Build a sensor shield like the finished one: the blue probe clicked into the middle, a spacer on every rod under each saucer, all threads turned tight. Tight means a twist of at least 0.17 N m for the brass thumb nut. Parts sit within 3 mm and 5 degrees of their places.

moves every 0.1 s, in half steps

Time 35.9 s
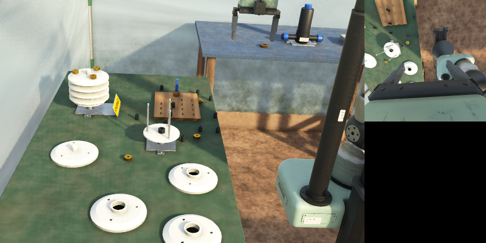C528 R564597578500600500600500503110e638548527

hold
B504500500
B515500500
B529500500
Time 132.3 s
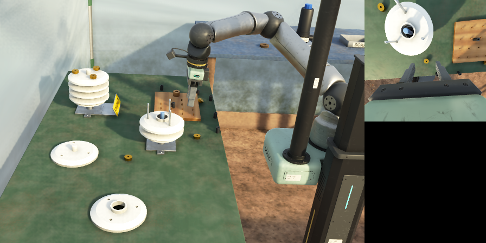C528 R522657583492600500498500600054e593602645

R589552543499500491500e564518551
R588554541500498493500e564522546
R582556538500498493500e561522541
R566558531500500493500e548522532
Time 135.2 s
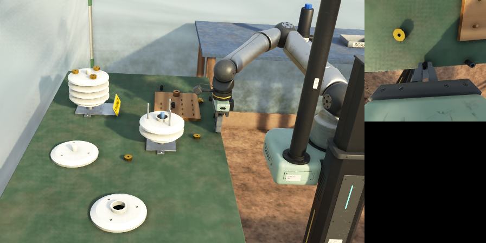C528 R547690596500600500497500600012e609616660

R500478500
R499454498
R491432496e502472492
R476418491e491468484
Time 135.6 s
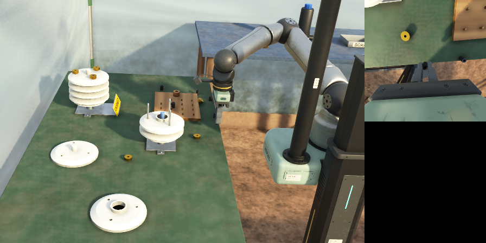C528 R546681595500600500497500600012e610611658

R452416481500502500500e468466472
R431420473500504500500e447466459
R414432467e430474450
R406444462500502500500e424482444
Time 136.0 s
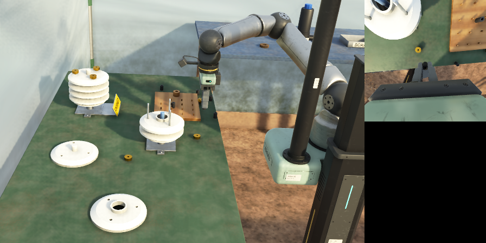C528 R530662589500600500499500600012e600605650

R402452462500504500500e421486439
R401454460501504502500e423490434
R401456460501504502500e424494428
R401456460e427496422
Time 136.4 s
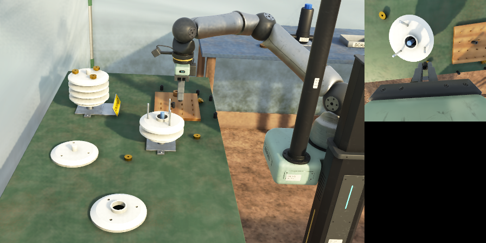C528 R508651580501600500502500600012e582602635

R399456461501504502500e430500414
R402464462e431504408
R411484466501502502500e441512414
R427506473e453520430
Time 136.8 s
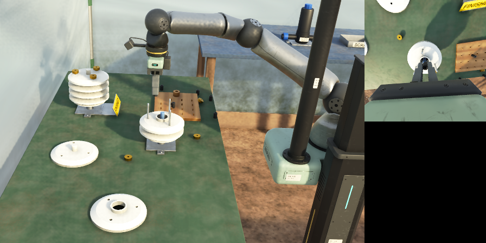C528 R488645572501600500504500600012e567603616

R457524485
R484532496
R497522502
R501510502
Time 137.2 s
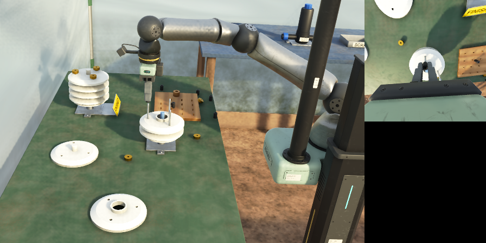C528 R484650571500600500504500600012e563607611

hold
R500500500
hold
R500504500
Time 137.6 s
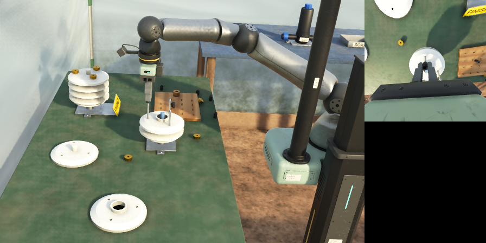C528 R484650571500600500504500600012e563607612

R500508500
R500510500
R500512500
R501512502
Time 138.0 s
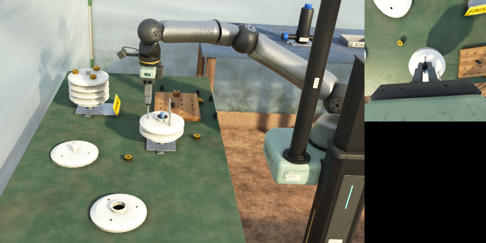C528 R484653571500600500504500600012e563607612

R500512500
R500510500
hold
R500502500
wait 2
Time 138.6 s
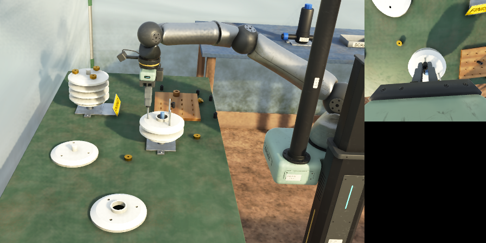C528 R484654571500600500504500600012e563608613

R500524500
R500548500e496526514
R500554500
R500544500
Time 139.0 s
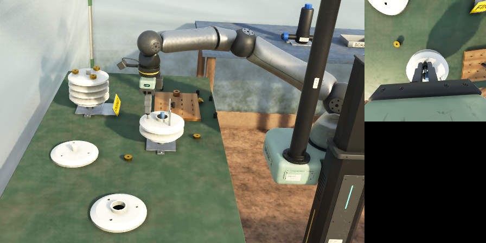C528 R484663571500600500504500600012e563612615

R500524500
hold
hold
R500502500500502500514
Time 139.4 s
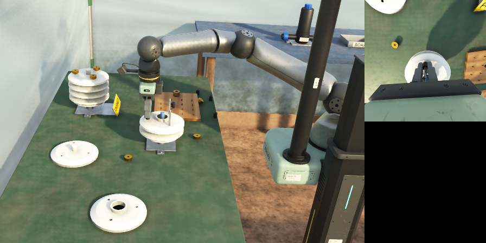C528 R484666571500600500504500600012e563613615

hold
hold
hold
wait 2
R500478500
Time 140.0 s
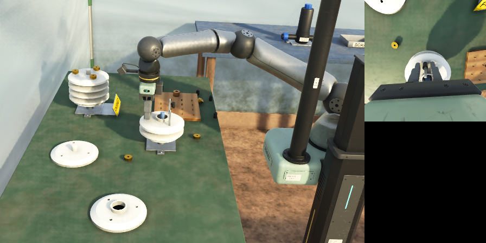C528 R484666571500600500505500600026e563613615

R501452502500498500500
R502428503500496500500e505474488
R504420514500492500500e508472491
R513440543500480500500e520476519
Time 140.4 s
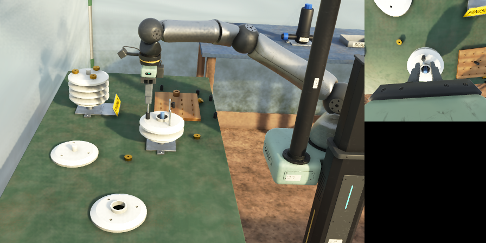C528 R485652572500600500501500600026e564608613

R524468574500466500500e531488549
R529506594500452500500e539506572
R532534599500444500500e544520581
R534548603499440498500e546528580
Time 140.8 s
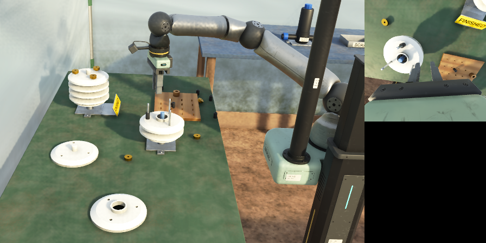C528 R492653594500600500462500593026e572608628

R534552603499438498500e547532574
R533554601500436500500e547536570
R533552601500436500500e549538564
R533550601500438500500e549536557
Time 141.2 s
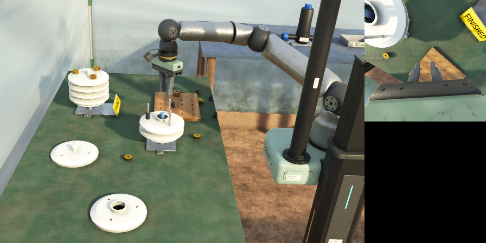C528 R499665616500600499424500565026e583616643

R534552598502442499500e548536551
R530548589502450499500e546532543
R524542574500460500500e538526534
R515536549500474500500e524522521
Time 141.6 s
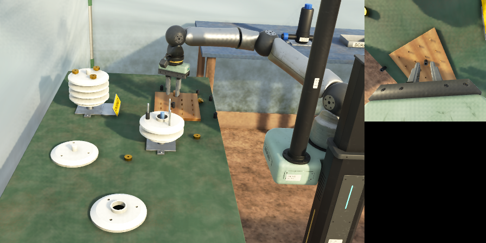C528 R505675634500600499406500535026e592623653

R508530526500486500500e511518512
R503518510
hold
hold
hold
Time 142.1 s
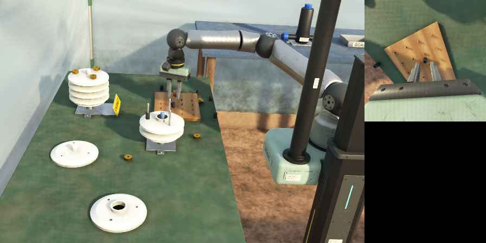C528 R506678636500600500405500531026e594625654

hold
R500502500
hold
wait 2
R500510500
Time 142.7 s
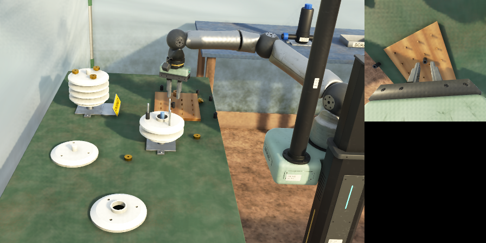C528 R506678636500600500405500531026e594626654

R500522500
R500532500
R500534500
R501528502e502516503
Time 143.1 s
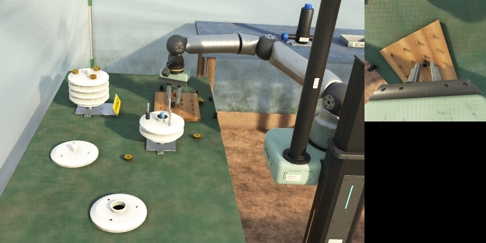C528 R506683636500600500405500531026e594628655

R501518502e502516503
R500508500
hold
hold
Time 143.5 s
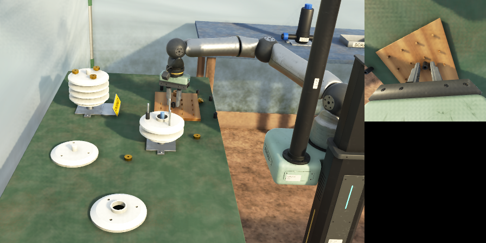C528 R506687636500600500405500531026e594630655

R500500500500500500474
hold
hold
hold
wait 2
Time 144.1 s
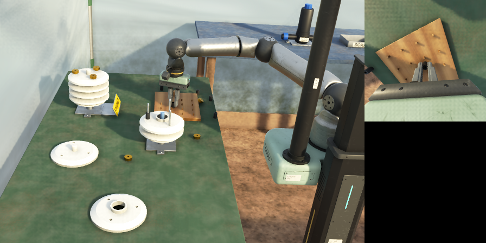C528 R506687636500600500405500531012e594630655

R500480493500504500500
R499460482500510500500
R497446455500520500500
R494442430500532500500e482468480
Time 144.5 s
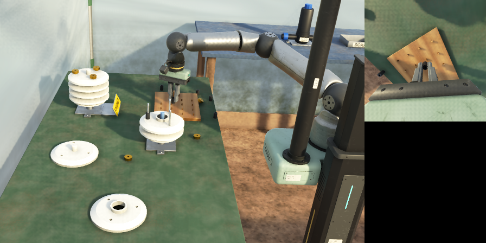C528 R506679632500600500408500539012e593625654

R494436409500544500500e472464472
R493436403500550500500e468456465
R493436400500554500500e467452459
R495436399500556500500e468454456
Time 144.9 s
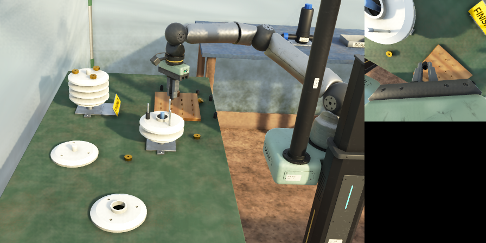C528 R504665611500600500428500570012e587616646

R495436399499554498500e467454450
R493436400499550498500e466454446
R493444412500544500500e470460448
R494456425500534500500e477468456
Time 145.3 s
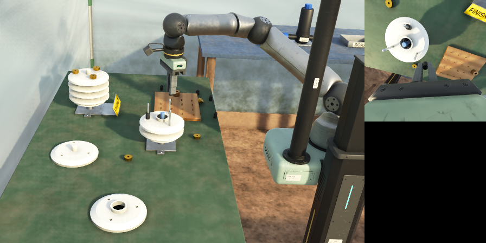C528 R503652590500600501459500591012e580606635

R497482446498522501500e483484471
R498504469498512501500e490498487
R499510487
hold
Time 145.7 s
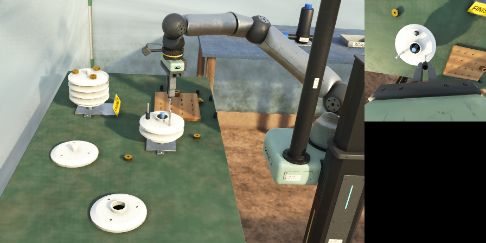C528 R502650581500600500470500595012e577604631

hold
hold
R501502502
R499506503
R498510501
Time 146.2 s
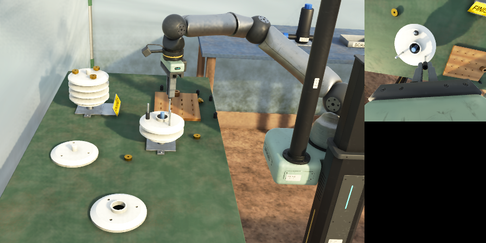C528 R502651582500600500469500595012e577604631

R500510500
R500510500
R500512500
R500512500
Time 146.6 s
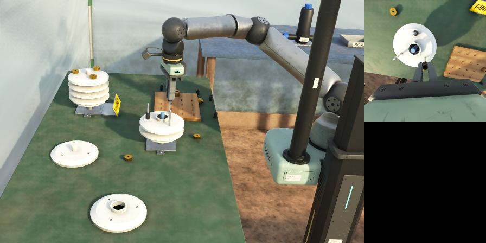C528 R502653582500600500469500595012e577605632

R500508500
hold
hold
hold
R500524500
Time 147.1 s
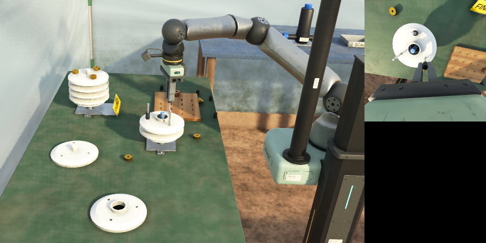C528 R502654582500600500469500595012e577606632

R500548500e494526510
R500554500e493532511
R500546500
R500526500
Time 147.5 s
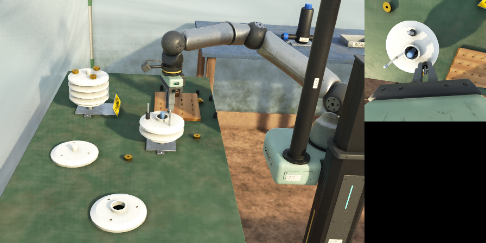C528 R502665582500600500469500595012e576611634

hold
hold
R500500500500500500514
hold
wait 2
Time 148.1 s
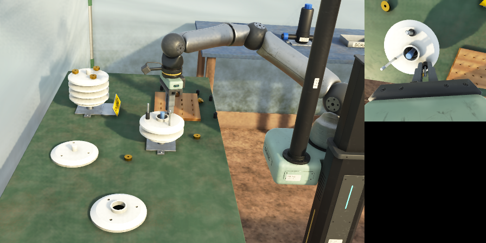C528 R502666582500600500469500595012e576611634

hold
hold
hold
hold
R500480500
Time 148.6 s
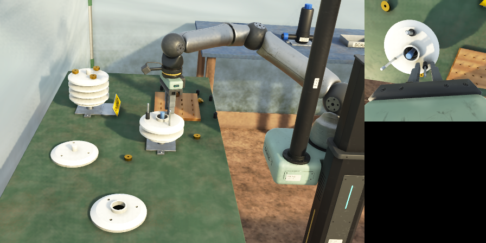C528 R502666582500600500469500595026e576611634

R500456500
R503432501e505470488
R508424507502502499500e511468491
R527440526500504500500e529472514
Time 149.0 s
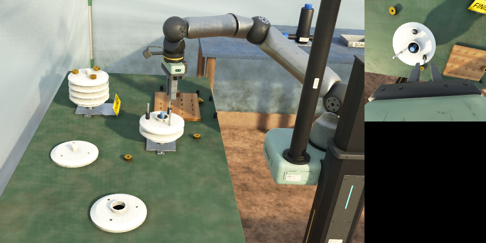C528 R504651583500600500470500596026e578605632

R548470546500504500500e549482541
R564508563500506500500e564494560
R569536569500508500500e573506567
R573552571499510498500e577516566
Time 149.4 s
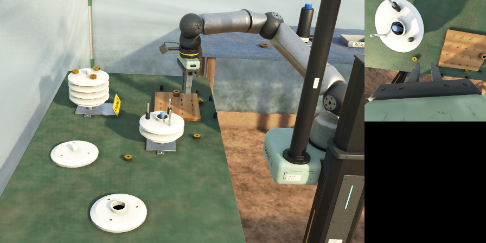C528 R518654597499600500475500597026e591603644

R572556569499510498500e577522562
R571558568500510500500e580524558
R572558569500510500500e583524552
R570558570500510500500e583526544
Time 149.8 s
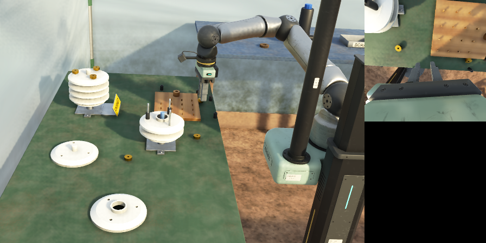C528 R532665610499600500482500598026e609608657

R568556567499508498500e582526538
R562550559501506497500e573522530
R550544547502506499500e560524523
R532538532e541520516
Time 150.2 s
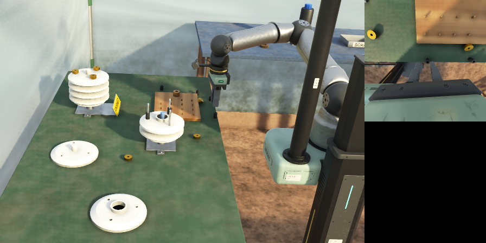C528 R546678624500600500488500599026e626614664

R517530518500502500500
R506518506
hold
R500502500
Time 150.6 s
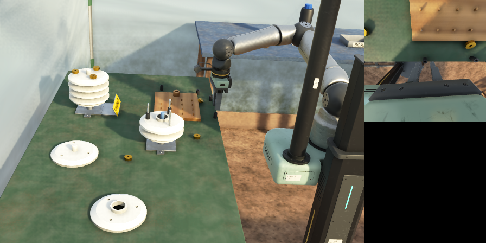C528 R547681625500600500488500599026e628616665

hold
hold
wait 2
R500510500
R499522498
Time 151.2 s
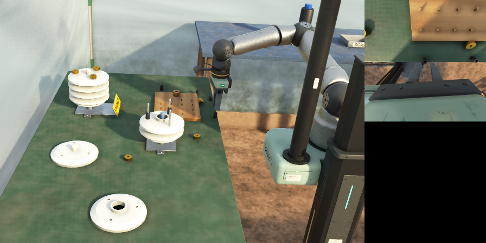C528 R547682625500600500488500599026e628616665

R499532498
R500534500e497522506
R500528500
R500520500
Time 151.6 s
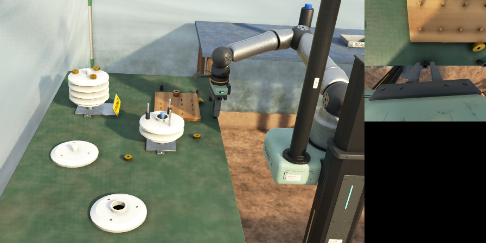C528 R547688625500600500488500599026e627620666

hold
R500502500
hold
hold
R500500500500500500474
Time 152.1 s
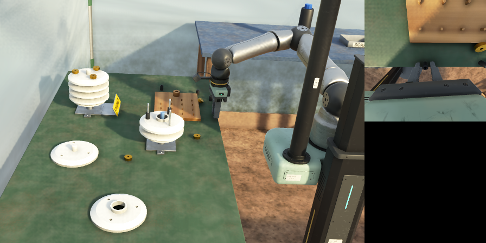C528 R547690625500600500488500599026e627620666

hold
hold
hold
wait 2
R497480495
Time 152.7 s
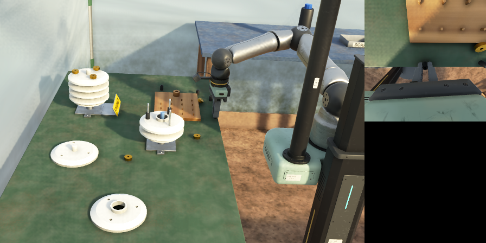C528 R547690625500600500488500599012e627620666

R489462485500502500500
R475454464500506500500e463476484
R460452442500508500500e441476478
R448450426500510500500e427470470
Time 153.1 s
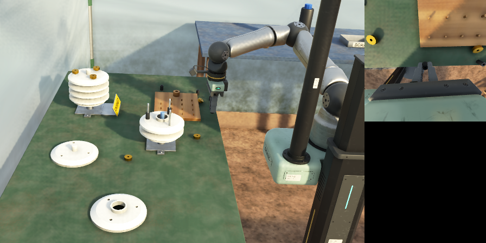C528 R543682619500600500491500600012e620615663

R444450419500512500500e417468460
R440452417500512500500e418468455
R441450414498514501500e420470449
R442450416498514501500e422474445
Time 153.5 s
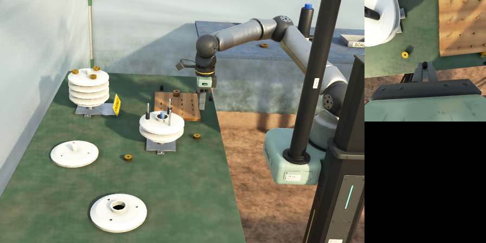C528 R529669599500600500502500600012e602608653

R442450416500514500500e426472439
R439450415500514500500e427474433
R442450416500514500500e431476429
R442452416500512500500e437478426
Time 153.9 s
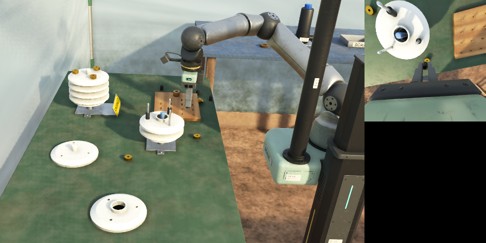C528 R516658580501600500513500599012e585602638

R443452417501512502500e439482422
R448458426501510502500
R457468437498508501500
R471490457
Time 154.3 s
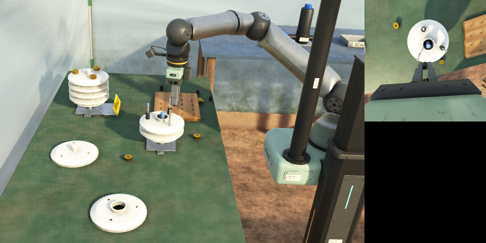C528 R505649564500600500520500598012e574599622

R483510478500502500500
R492512493
hold
hold
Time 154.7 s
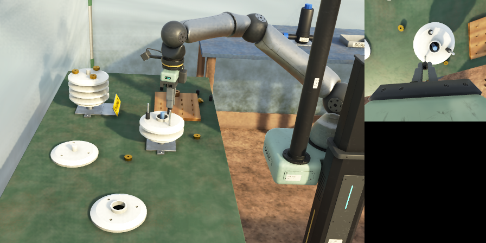C528 R503650561500600500521500598012e571599619

R500502500
R500504500
R500508500
R500510500
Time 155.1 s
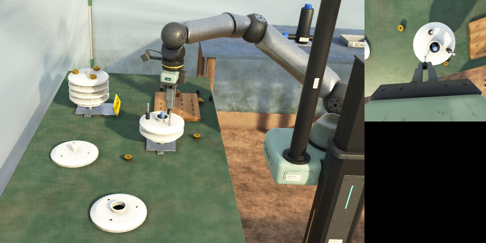C528 R503652561500600500521500598012e571600619

R500510500
R500510500e499510505
R500512500
R500512500
